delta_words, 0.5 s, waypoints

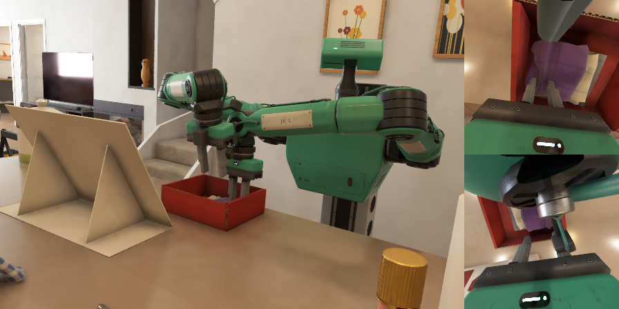R -33 228 921, 12 98 17, 81 0 -59, 46. L 33 328 983, -2 100 -4, -81 0 59, 24. Base. Camera 1286, 1 20 98, 100 -6 0

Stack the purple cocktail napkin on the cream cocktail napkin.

R right 0 tipaway 0 L left 1 up 4 away 1 tipaway 0 B500500500
